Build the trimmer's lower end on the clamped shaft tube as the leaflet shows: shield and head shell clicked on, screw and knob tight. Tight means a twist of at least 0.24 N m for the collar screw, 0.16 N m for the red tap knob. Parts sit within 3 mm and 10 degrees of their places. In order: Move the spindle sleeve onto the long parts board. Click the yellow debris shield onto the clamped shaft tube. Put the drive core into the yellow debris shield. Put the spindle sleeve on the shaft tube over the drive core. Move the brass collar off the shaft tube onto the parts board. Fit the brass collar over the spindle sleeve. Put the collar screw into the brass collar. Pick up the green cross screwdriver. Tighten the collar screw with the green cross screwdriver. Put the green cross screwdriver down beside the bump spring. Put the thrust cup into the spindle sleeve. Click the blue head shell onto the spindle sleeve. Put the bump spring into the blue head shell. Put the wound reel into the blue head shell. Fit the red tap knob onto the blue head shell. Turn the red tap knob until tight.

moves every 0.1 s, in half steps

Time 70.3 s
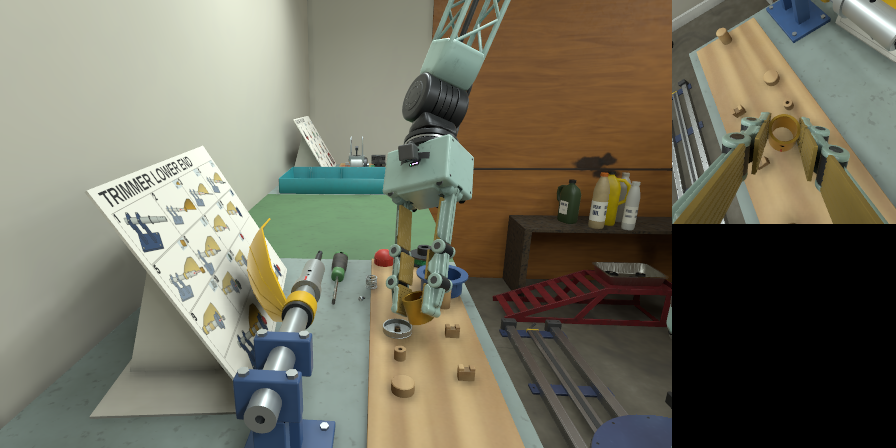C516 R526567390484579441427531561037e594395446

R476488530492538466500
R477488528491538463500
R477490528490540460500
R477490528491542458500
R478490527491544458500
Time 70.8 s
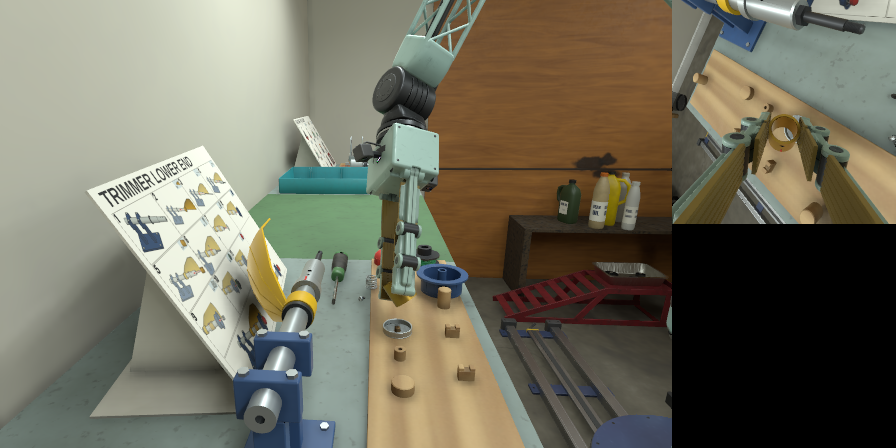C516 R519563399491579439476558578037e591397453

R476490526490544460500
R476492526490542460500
R476492526489542459500
R476492526489542459500
R476492526490542460500
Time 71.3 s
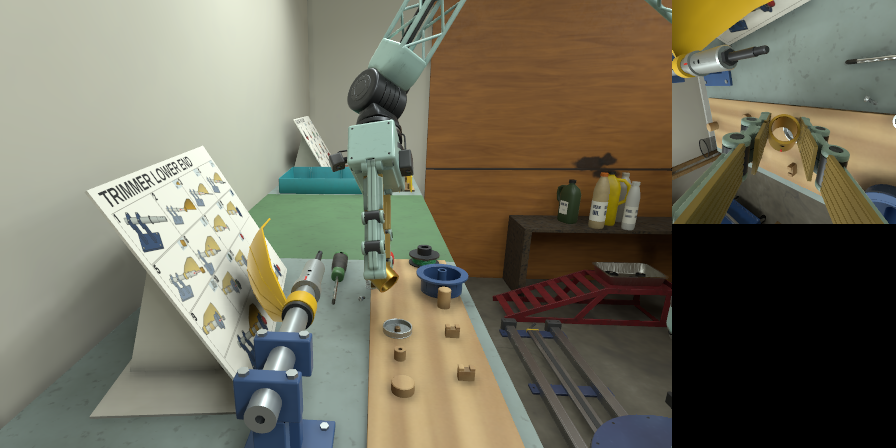C516 R514561405496576435527563573037e587402460

R475492527490544460500
R475492527490544460500
R475492525490542460500
R474492527490542460500
R473490528490542460500
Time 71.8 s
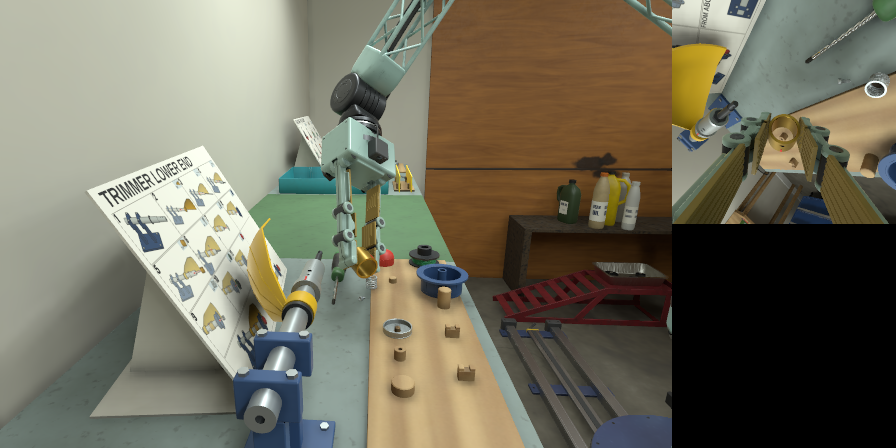C516 R506559413498571430579545543037e583407467

R472490530489542459500
R469490531489544459500
R465488531490544460500
R461486529491540463500
R458488522492536466500
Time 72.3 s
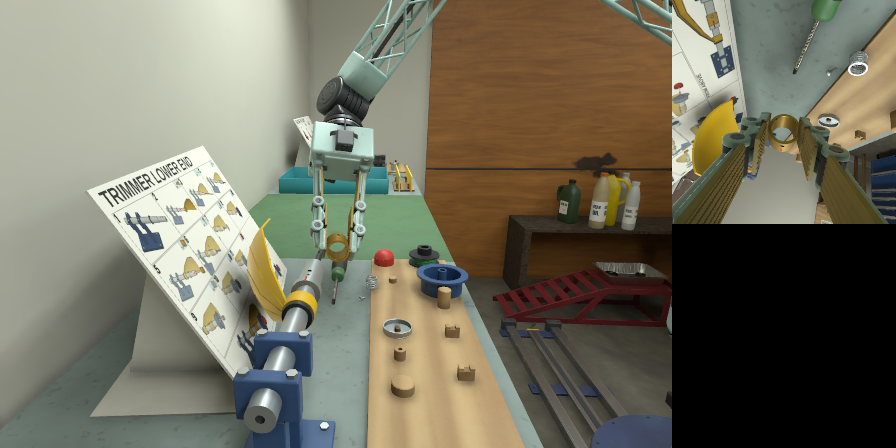C516 R497556421496566425599514508037e580413475

R466490499494528474500
R478494483495520484500
R490498485
hold
hold
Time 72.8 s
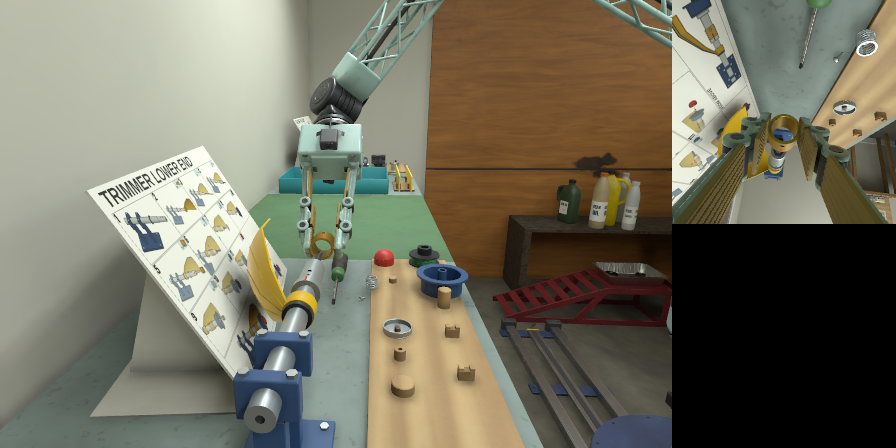C516 R492554420494565424600500492037e579415475

hold
R499502486
R496504470
R495504456
R494500449
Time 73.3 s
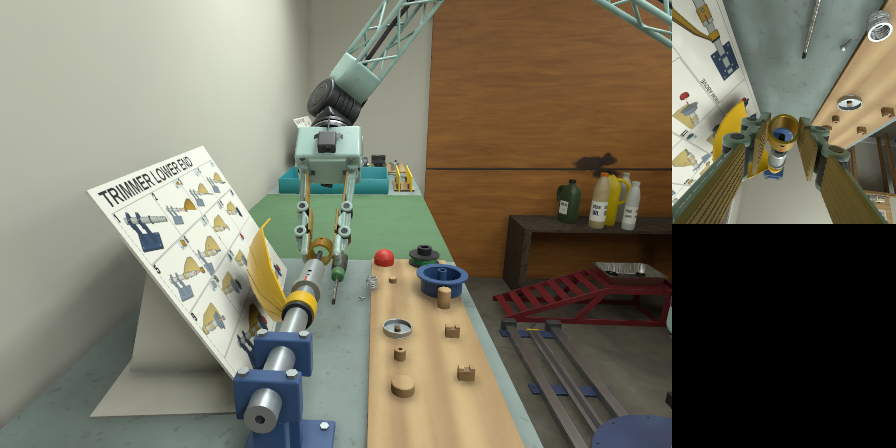C516 R491555413494565424600500493037e578416471

R495498444
R496500445
R498498455
R497498464
R498500476
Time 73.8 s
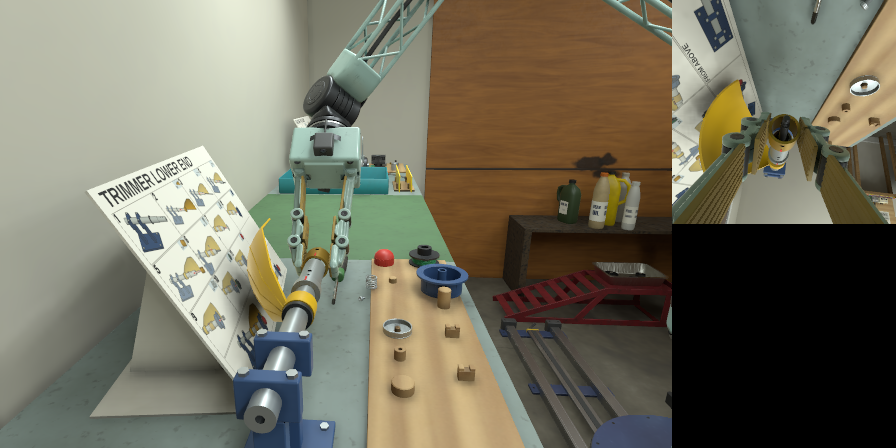C516 R490555401494565424600500492037e578416463

R498500478
R498500471
R496502459
R495500451
R495500447
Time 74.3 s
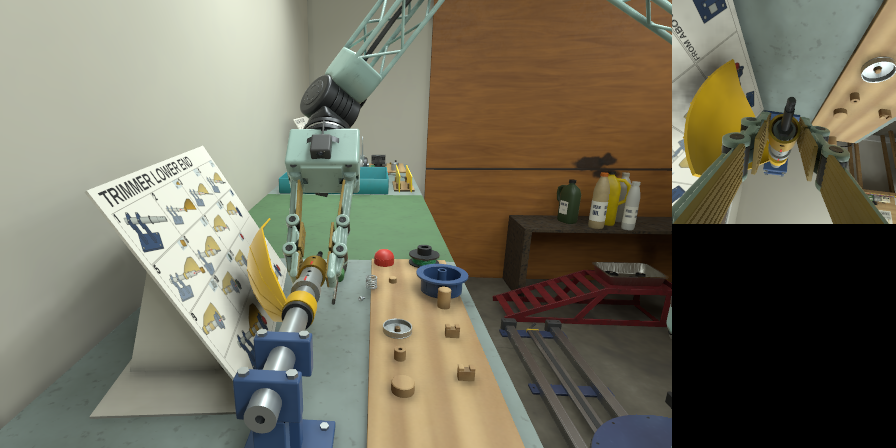C516 R489555390494565424600500492037e577416457

R496500450
R496502461
R498502471
R498502483
R499502493
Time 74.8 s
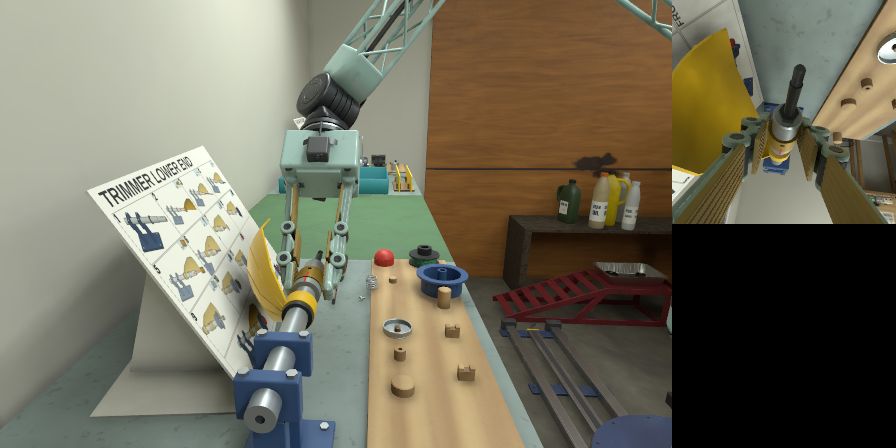C516 R489555381494565424600500492037e577417451

R499502497498500499500
hold
hold
R500500500
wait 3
R500500500500500500513
hold
hold
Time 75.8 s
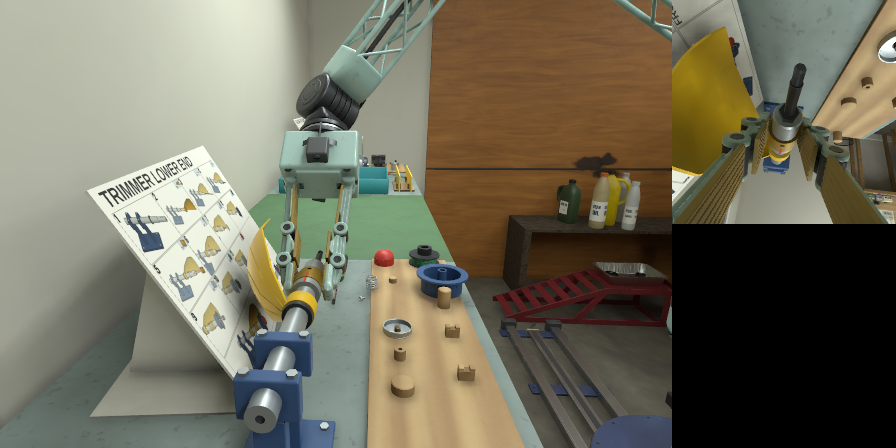C516 R489555381494564424600500492037e577417451

hold
hold
hold
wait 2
R500480512503502499500
R504456525508504498497
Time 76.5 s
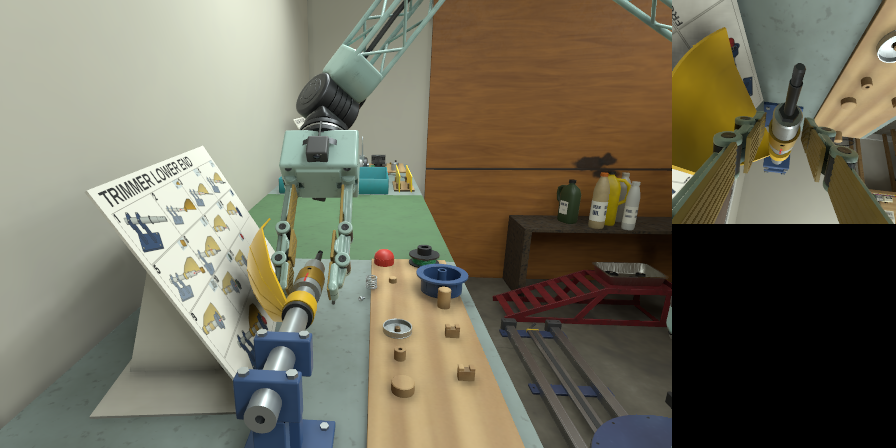C516 R489553382494565424600500492050e578416451

R511436545519510495500
R515432559531516490493
R530448577540520486500
R540476589546524483494
R543510586548526483500
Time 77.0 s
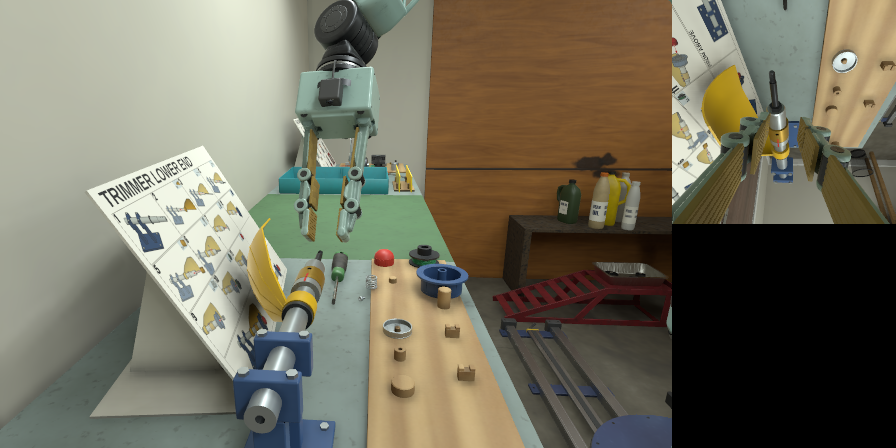C516 R495540400490583446596495474036e594394452

R544532577550524484496
R540552568548522483500
R536566562548522483500
R527580550545520486500
R519590531538516489500
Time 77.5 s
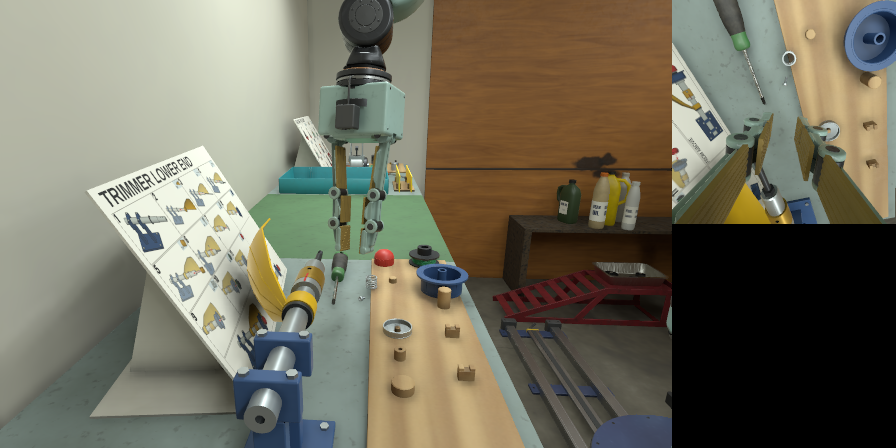C516 R505554418495598483588497452032e597392444

R511584518527512492500
R503566504515506497500
R500540500
hold
hold
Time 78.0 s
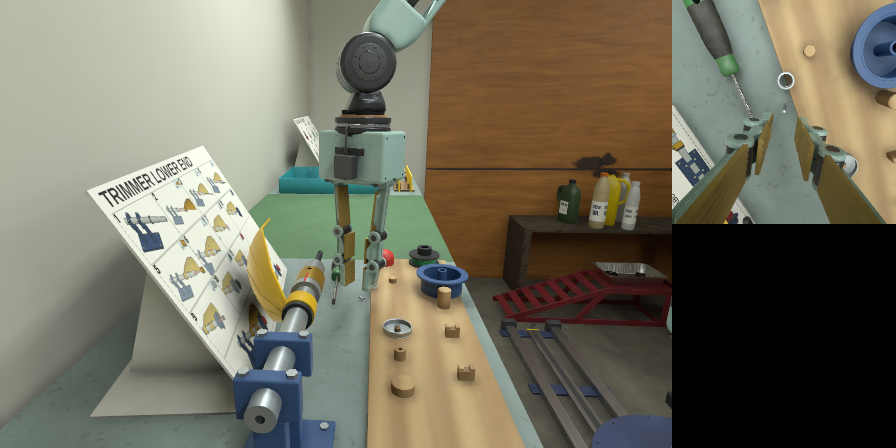C516 R507569420497600496585500447032e590400438

R500500500
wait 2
R500500500
hold
R500502500
hold
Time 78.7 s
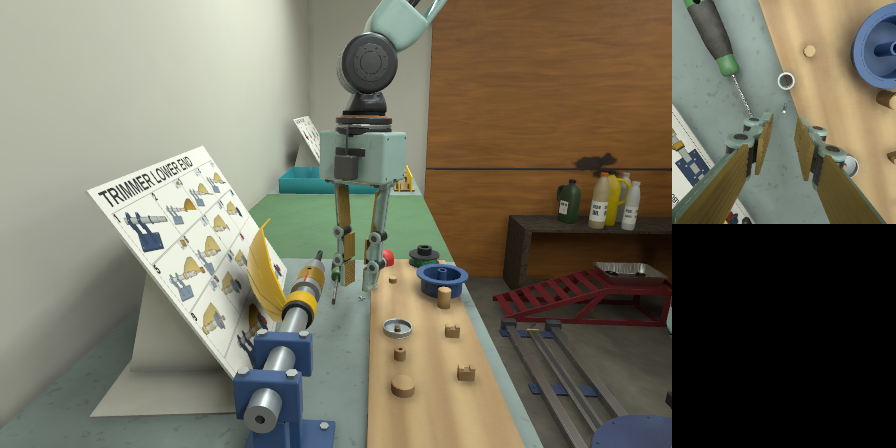C516 R507570420497600496585500447032e590400438

hold
R493512496501504498492
R489524491501508498482
R491532492500508500500
R497528496
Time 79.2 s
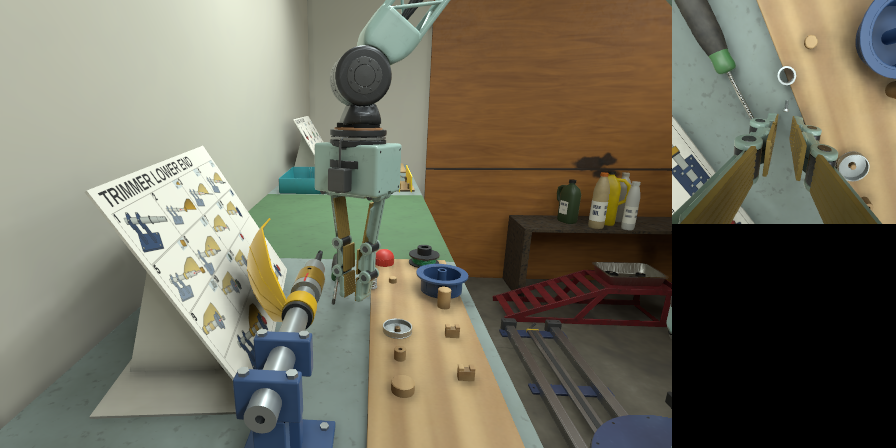C516 R505574419498600496582500443019e587404437

R497522501500502500500
R499518502
R504510505
R505506507
R503504506
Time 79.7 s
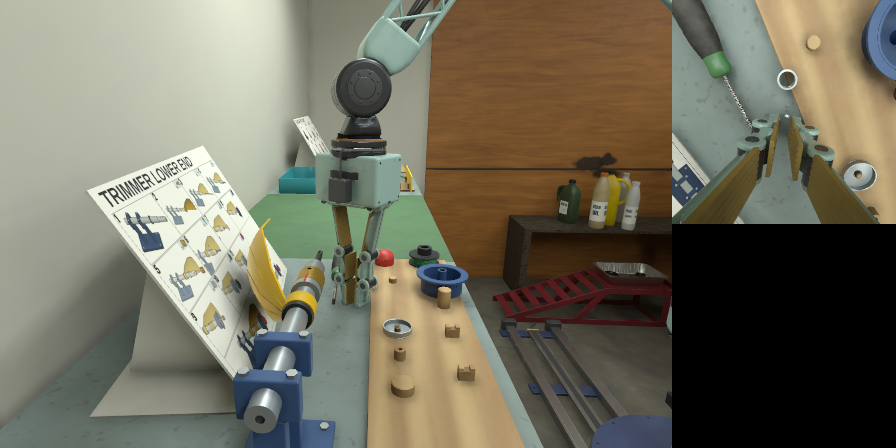C516 R505578420498600496582500443014e586407437

R503502502
hold
R502502501
R502502501500500500486
hold
hold
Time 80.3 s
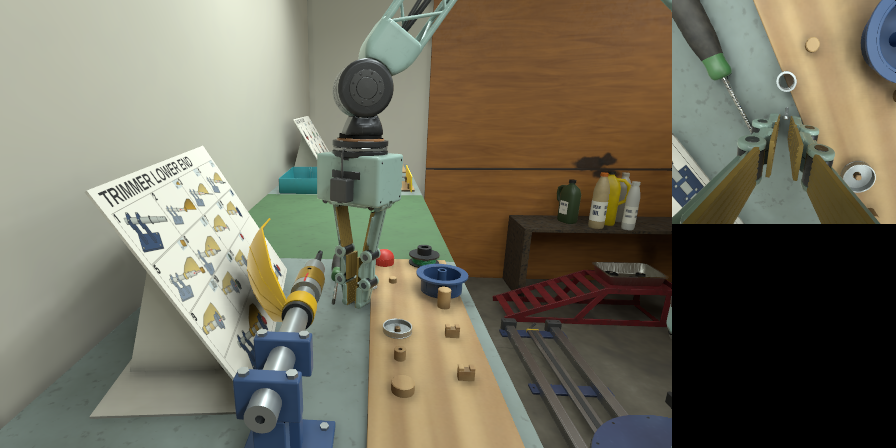C516 R506578420498600496582500443013e586406437

hold
hold
hold
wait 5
R501500498
hold
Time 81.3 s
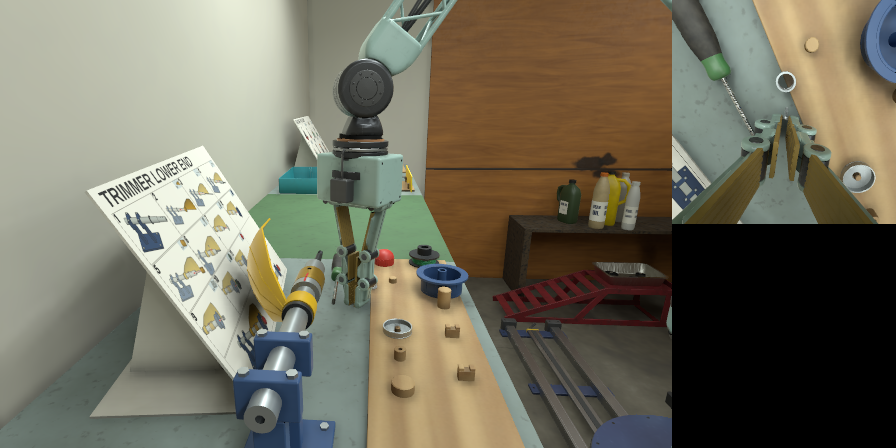C516 R506578420498600496582500443007e586406437

hold
hold
R511478497494500503500
R520458493487498507500
R522442485480496512500
R513444477472494514500
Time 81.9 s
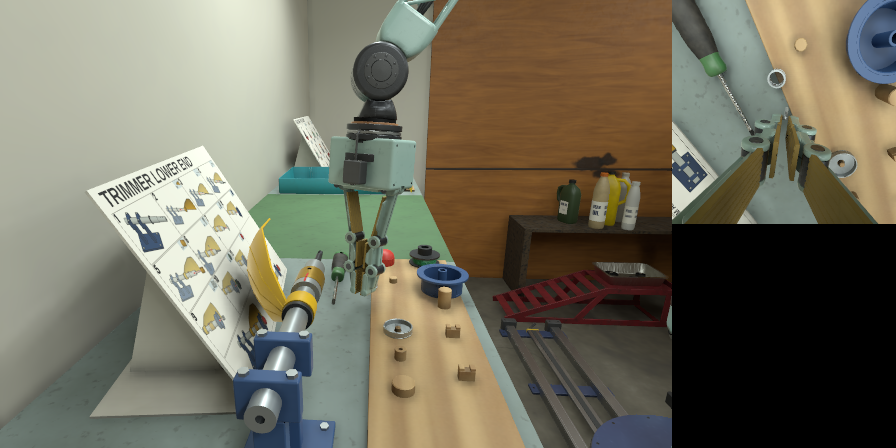C516 R509571418492599488583500444007e592398440

R507446476468494512500
R498454476468494512500
R490462474470494513500
R487464474470494513500
R487466474467494514500
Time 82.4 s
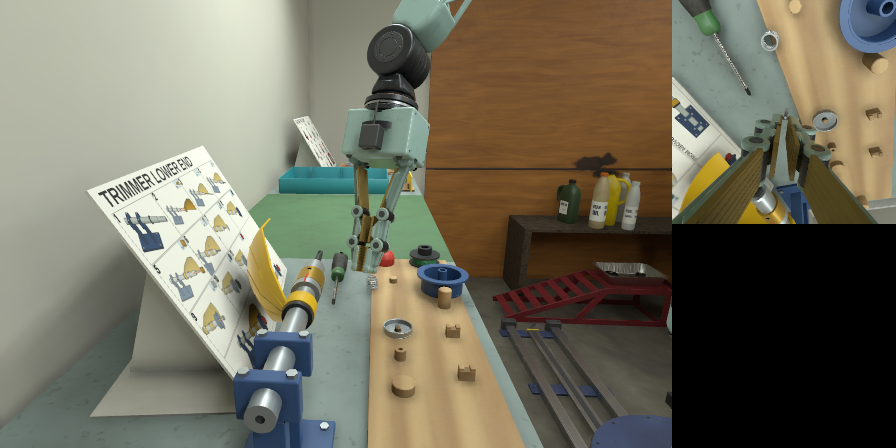C516 R509558411481591463586497449007e598389449

R482466474466494515500
R479464472464494519500
R476462466459492520500
R469458457451490523500
R463452452446490527500
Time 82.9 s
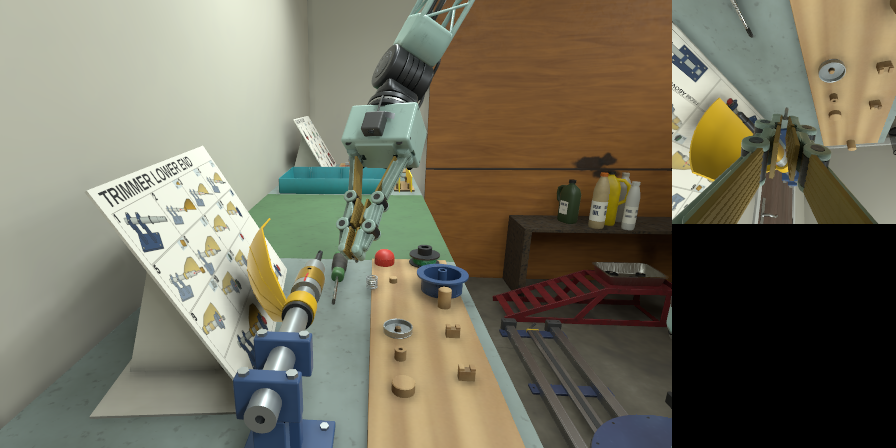C516 R504550403472574438589496455007e595392458

R459450450442490529500
R455452445442492529500
R447458438443492528500
R454478442452492524500
R470512463467496518500
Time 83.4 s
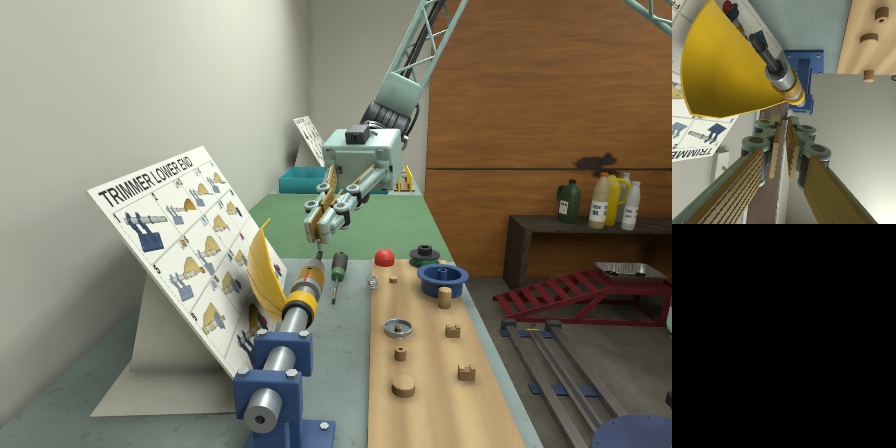C516 R492537386468528410594499466007e580413462

R486526483478500511500
R496518495
hold
hold
hold
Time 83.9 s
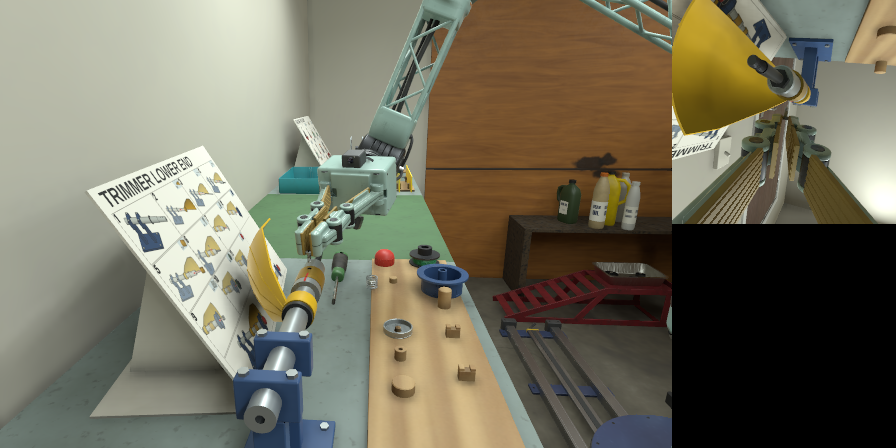C516 R490541384467517407594500466007e574422461

hold
hold
R500504500
R500508500
R500512500
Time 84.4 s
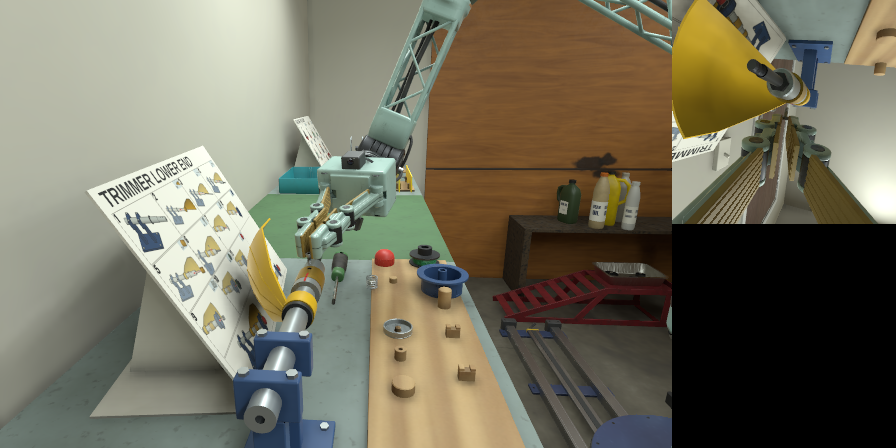C516 R490542384467518407594500466007e574423461

R500512500
R500512500
R500512500502500501500
R500512500
R500510500
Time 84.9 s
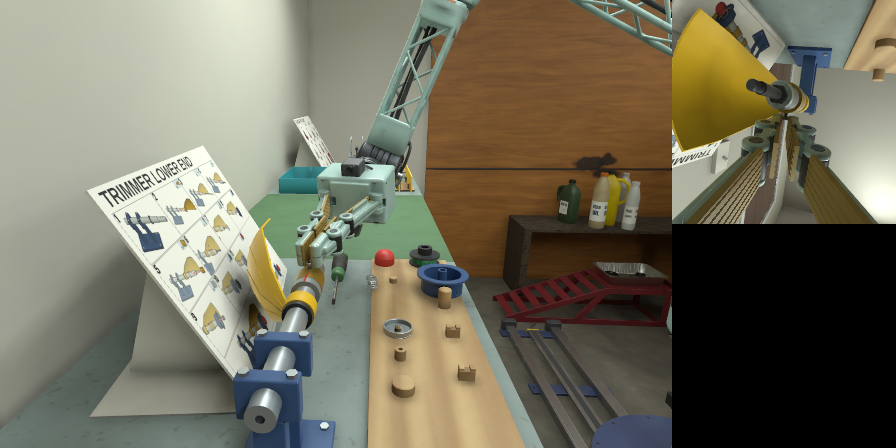C516 R490545384467518407594500467008e572425462

R500508500500502500500
hold
R500500500500500500500
hold
hold
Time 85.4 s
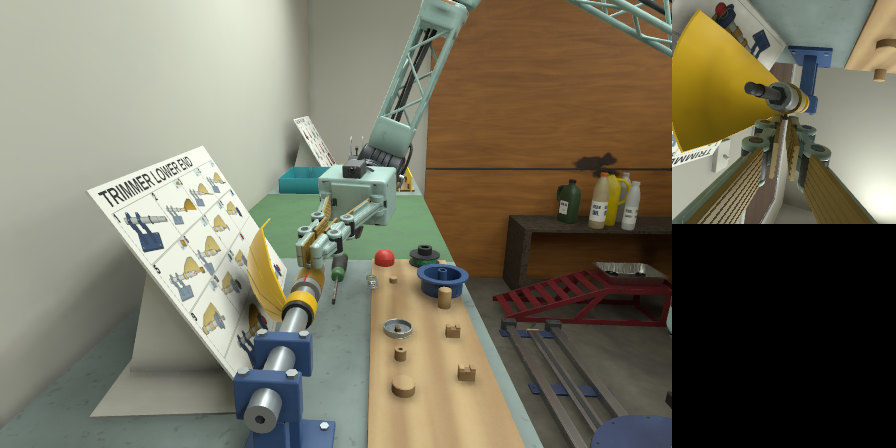C516 R490545384466517407594501466007e572426461

hold
R498500499501500498500
hold
R500502500500500500510
R499502502
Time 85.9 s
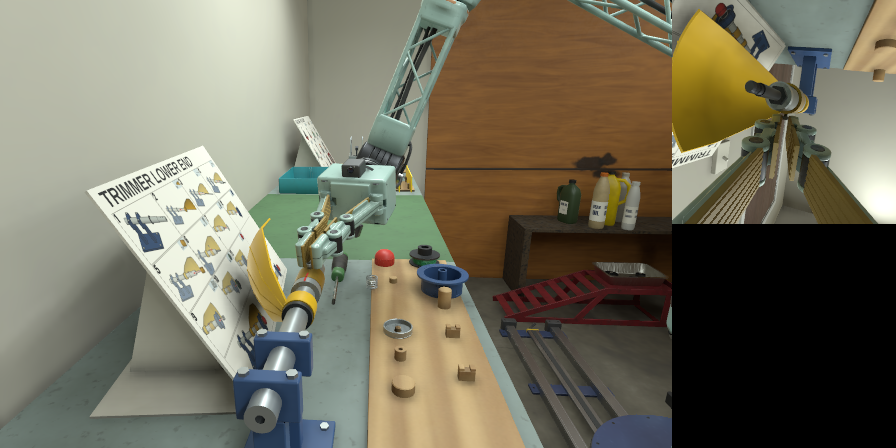C516 R490545384467518407594500467007e572425461

R501500503
hold
hold
hold
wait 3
R502486513503500499500
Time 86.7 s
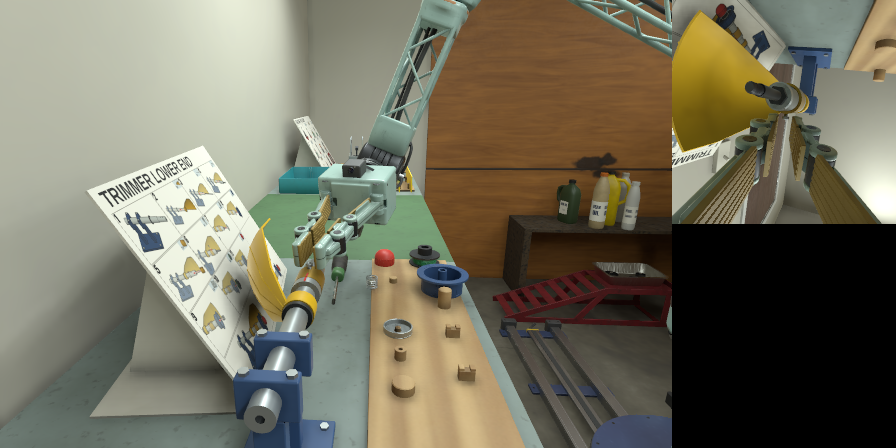C516 R490545384467518407594500466018e572425462

R503476531508498498500
R508486564516494495500
R507508589524490495505
R510522604532486493500
R514528606537484491517
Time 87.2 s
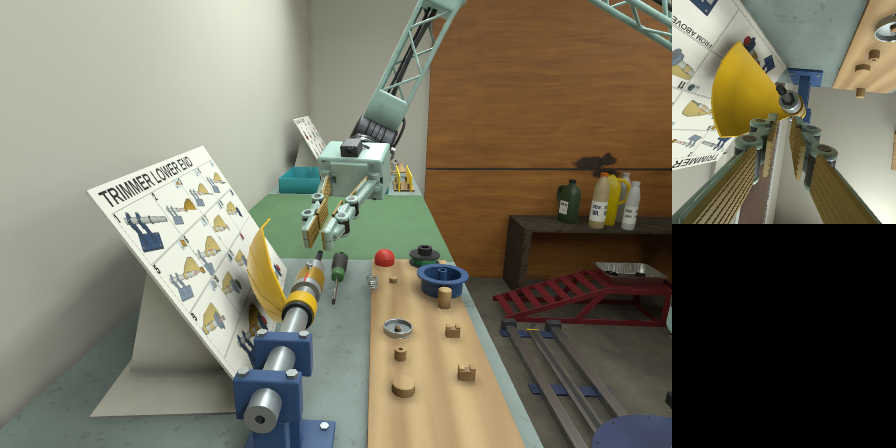C516 R492544400472531409596502471019e578416473

R513530608543482489500
R510532609545482489514
R510530609544484490500
R510530609542486491514
R512530610536488493500
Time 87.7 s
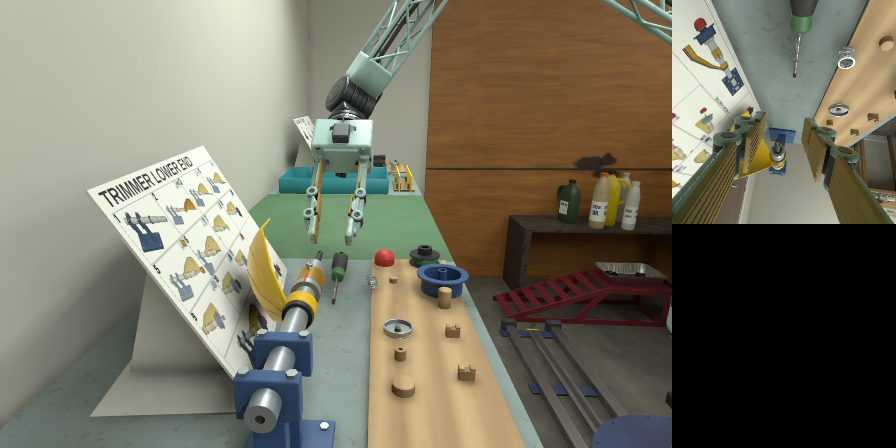C516 R495553432490566425599501488057e583411482

R512530610529490493500
R511530607518494496500
R511532607
R511532603
R511534591
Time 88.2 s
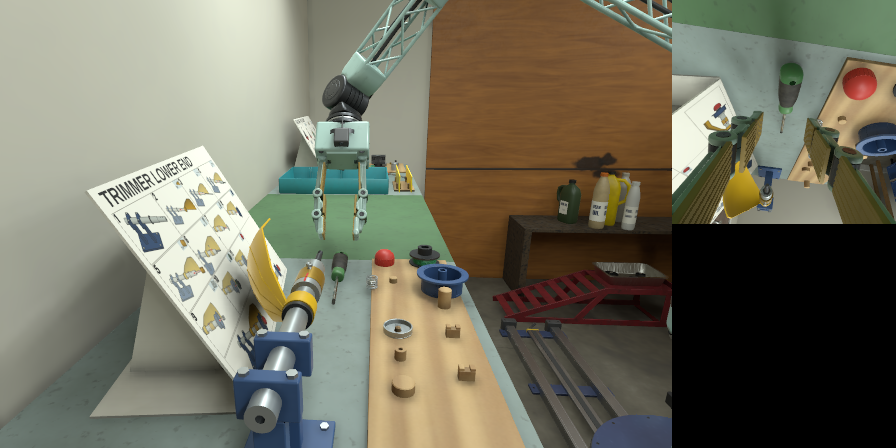C516 R498560459495575434600500492058e583414496

R507534557
R502534524
R500522504
hold
hold
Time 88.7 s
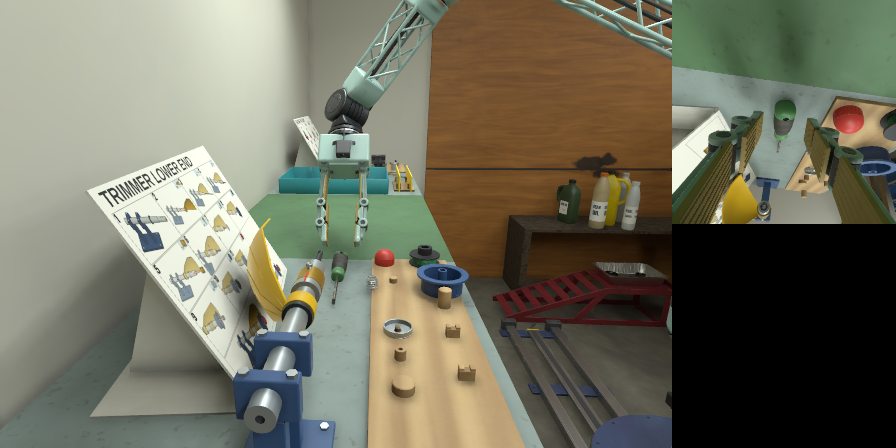C516 R499567470495575434600500493058e582419502

R501502498
hold
hold
R498510492
R496522482
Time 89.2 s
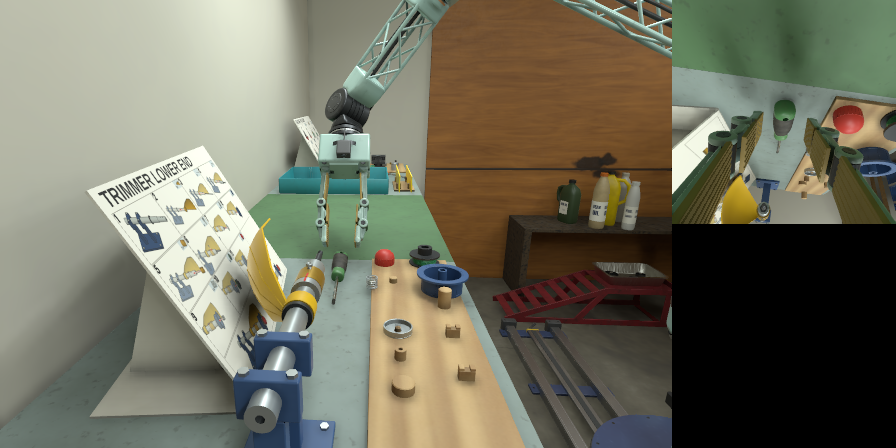C516 R499568469495575434600500492058e582419501

R496532475
R497532473500500500495
R498528476
R499522481500500500489
R500514488
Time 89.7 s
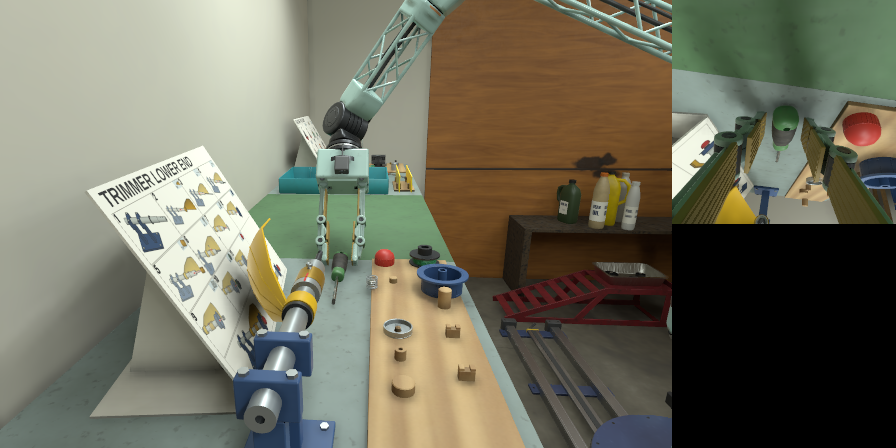C516 R499576463496575434600499493046e578424498

R499508493500500500490
R500504496
R500506496
R502506497500500500500
hold
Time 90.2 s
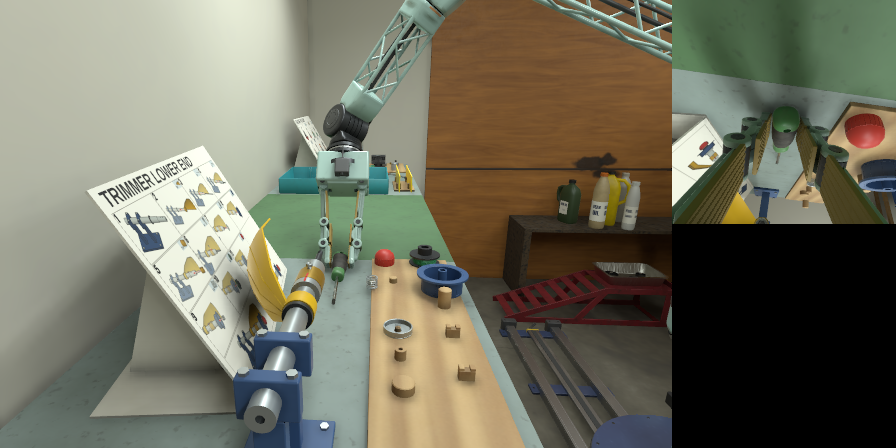C516 R498577462495575435600500493036e578424497

R499506497500500500493
hold
R499506497
hold
hold
R499506497500500500507
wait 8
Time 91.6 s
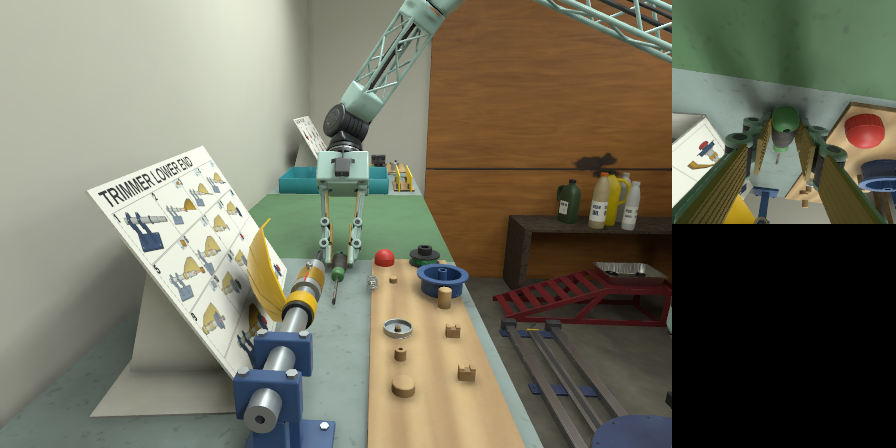C516 R498577462495575434600500493033e578424497

R500482488502496505500
R498458478503488511500
R497434460506476522500
R492428445507464532500
R491432438507458536500
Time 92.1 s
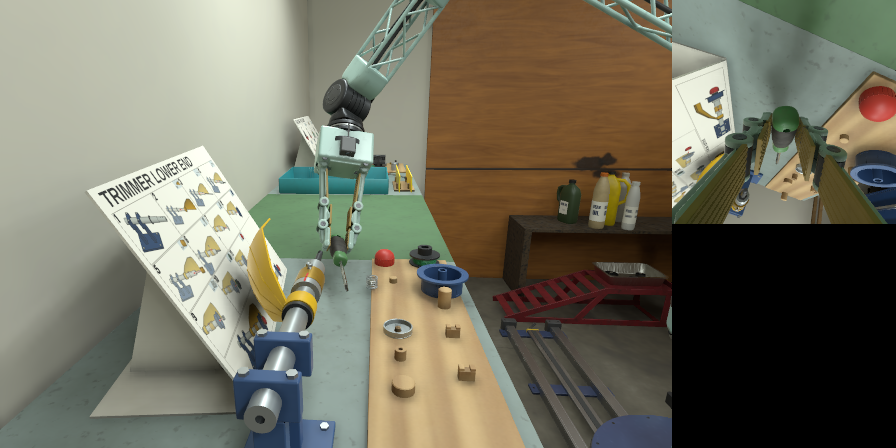C516 R497563452493578437597520515033e582414490

R494440442508458539500
R495446444505458540500
R494446449505458540500
R492452452506458538500
R494454453506458538500
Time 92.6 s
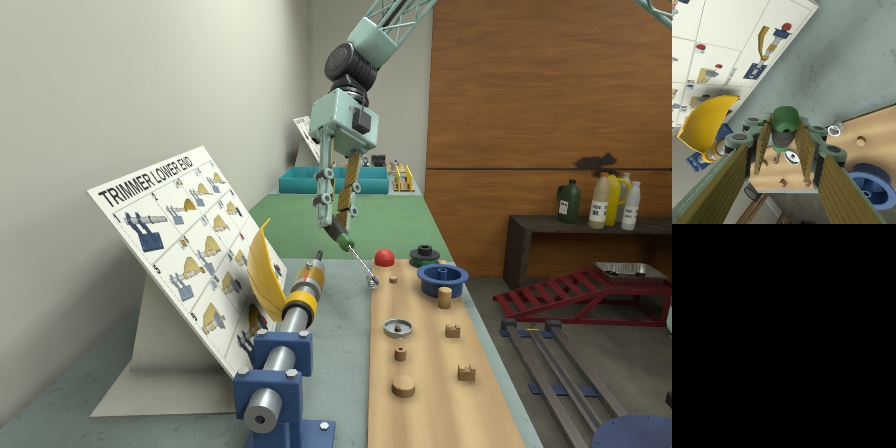C516 R496548437489579440568550553033e589401478

R494454453506460538500
R495456456506460538500
R494456458507458541500
R497458457507458541500
R497456457506458538500
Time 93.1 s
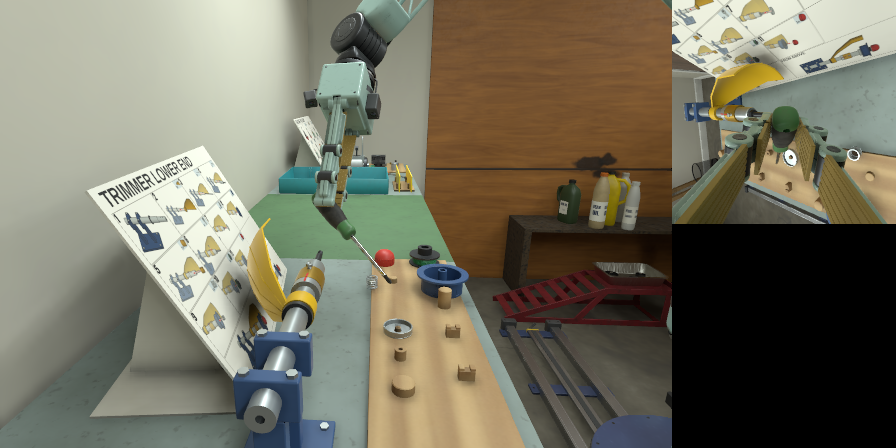C516 R494536425483578440519562576033e596392469

R495456456506458538500
R494458458506458538500
R494456458507458541500
R495456456507458541500
R496458454506458538500
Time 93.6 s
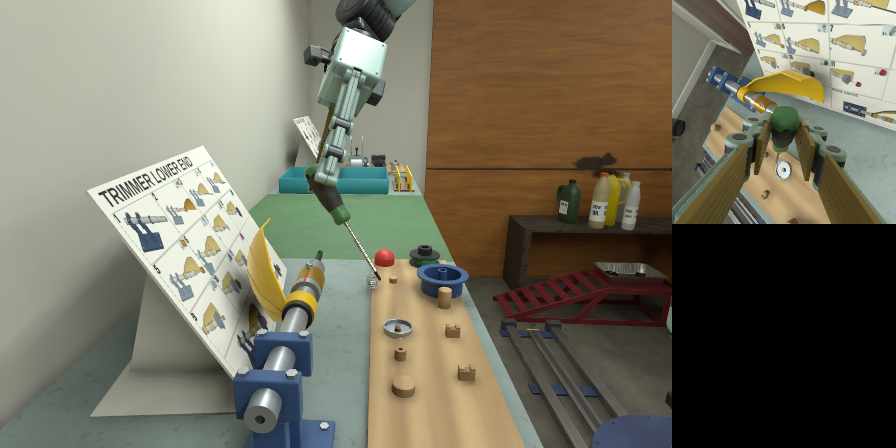C516 R493524412478576439464552577033e602385463

R494454453506458538500
R493452450505458540500
R494450449507458541500
R494446449507458541500
R494442442506458538500
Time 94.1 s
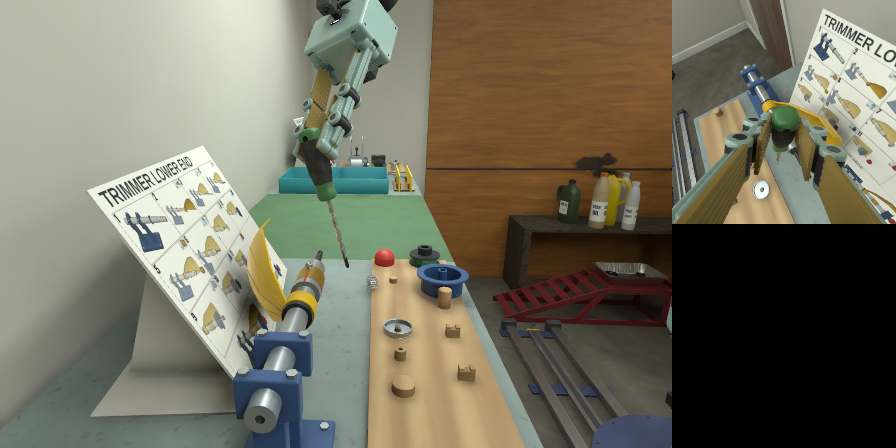C516 R491512400476573436424527559033e607380457

R492440436506460538500
R493444434504464534500
R495454440503472527500
R493484459500484516500
R497510480498492508500
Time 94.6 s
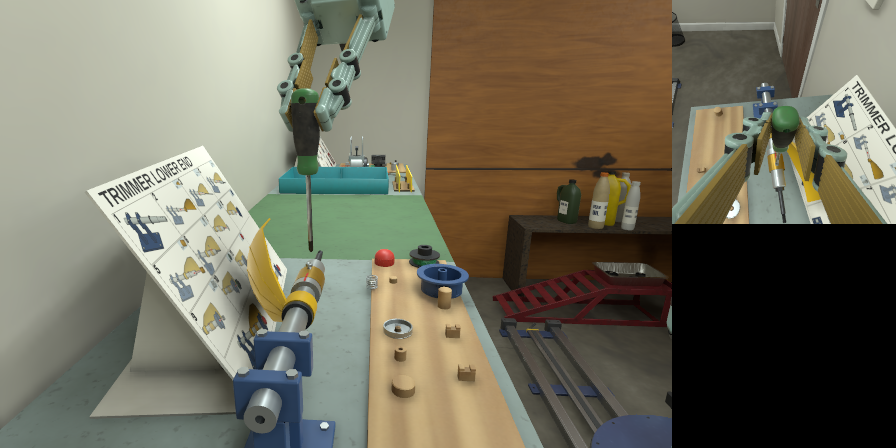C516 R490500383476570433406501534033e610378450

R498516495
hold
hold
hold
hold
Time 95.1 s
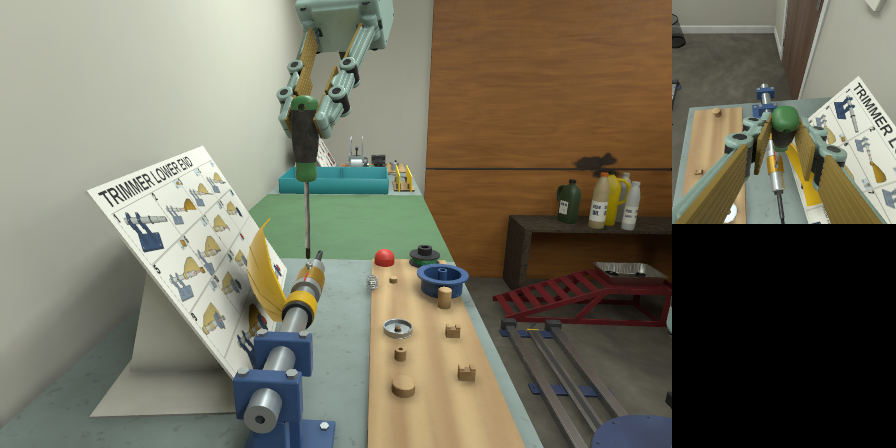C516 R490501383476569431406500533033e609379450

R501502503
R500504504
R500506504
R501508503
R500510500
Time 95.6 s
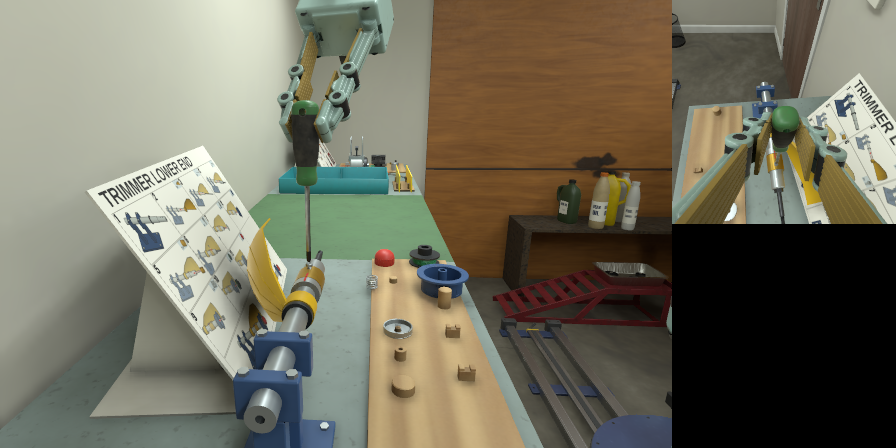C516 R490503384476569431406500533033e608379450

R500510500
R500508500
R500500500
hold
hold
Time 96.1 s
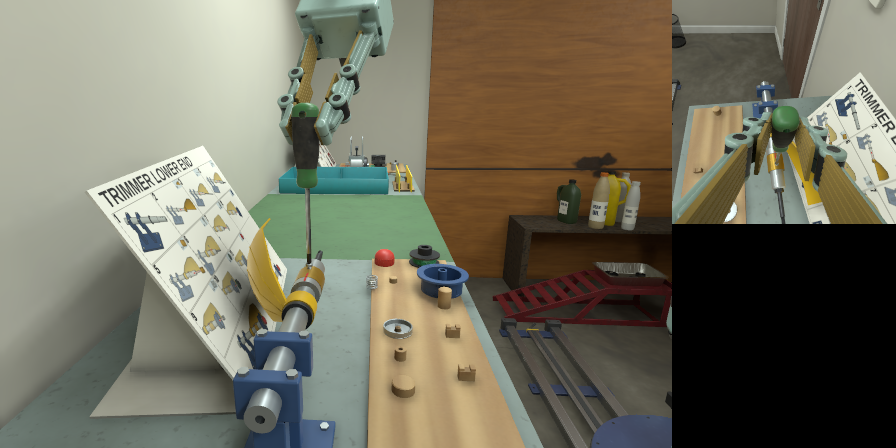C516 R490504384476569431406501533033e608380450

hold
hold
hold
R500500500503500499500
R499498497516500495500
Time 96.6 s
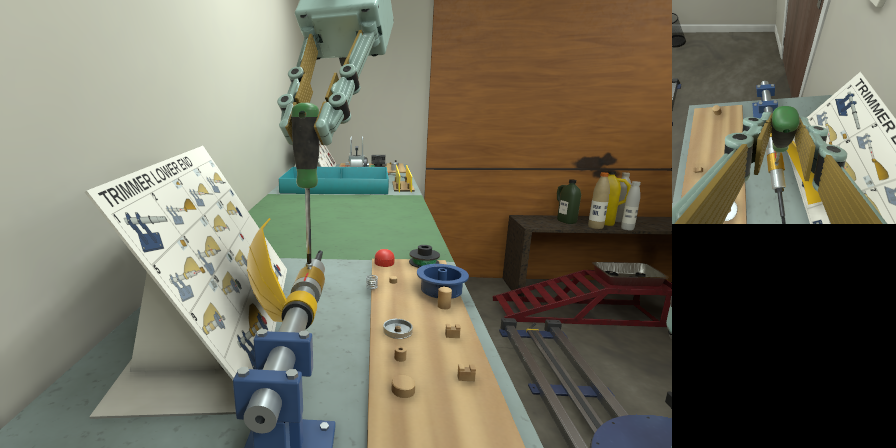C516 R490504384476569432406501533033e608380450

R498498495531500490500
R498500495536502488500
R498502495535502490500
R497502494533500491500
R497504494535500490500
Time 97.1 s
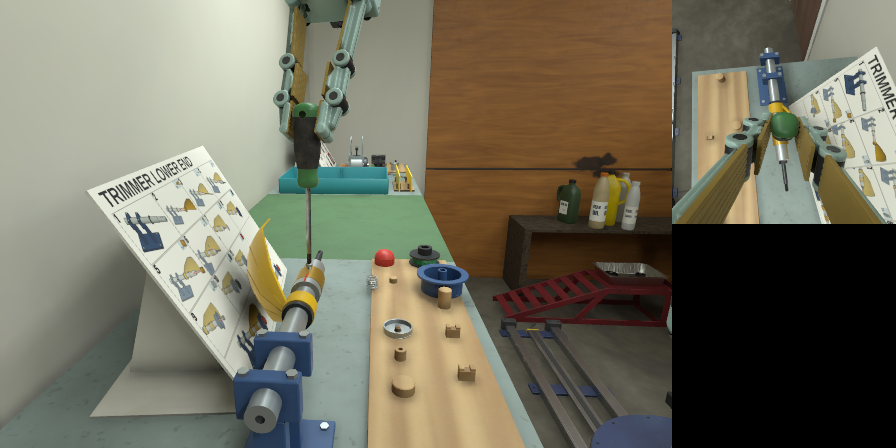C516 R489503382487590458406502533033e608381440

R497504494535500490500
R496506491534502492500
R497506494534502492500
R498506492535500490500
R498508492536500488500
